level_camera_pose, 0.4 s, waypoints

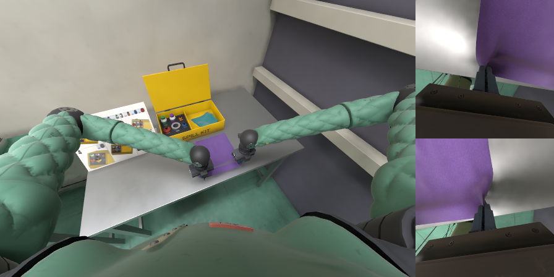R 182 708 380, -3 100 -1, 93 4 37, 3. L -27 706 297, 3 100 2, 93 -4 37, 3. Base. Head -5 52. Camera 755, 0 79 61, 100 0 0
R545677345497600499593504537003 L493676324503600502593496537003 B500500500 E500500

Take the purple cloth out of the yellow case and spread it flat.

R550681341501600500593499536000 L493681318500600500593500537000
